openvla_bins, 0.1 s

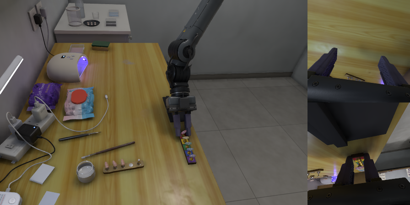R 101 103 714, 7 99 -13, 99 -5 16, 25. L 41 300 310, -19 78 60, 16 63 -76, 94. Base. Camera 540, 7 -77 -63

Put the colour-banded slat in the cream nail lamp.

128 128 128 128 128 128 50 128 128 128 128 128 128 255 128 128 128
